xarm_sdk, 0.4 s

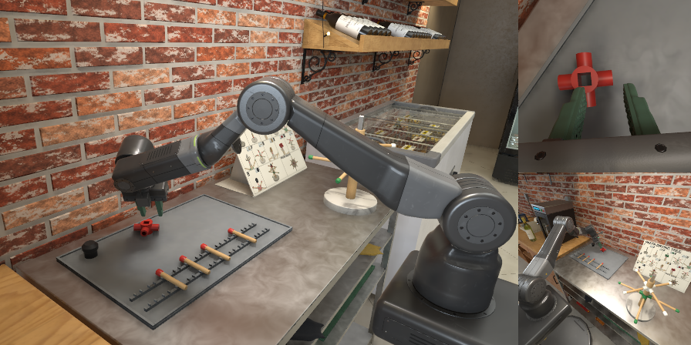R 807 156 89, 26 -36 -89, -77 -63 3, 36. Base. Camera 18 759 577, 54 -76 -35, -81 -59 5
arm.set_servo_cartesian([807.0, 156.2, 89.1, 178.0, -26.4, -49.9])
arm.set_gripper_position(281)
base.move(0.0, 0.0, 0.0)

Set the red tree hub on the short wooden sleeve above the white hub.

arm.set_servo_cartesian([820.6, 179.2, 73.3, 179.9, -26.9, -48.1])
base.move(-0.2, -0.2, 0.0)
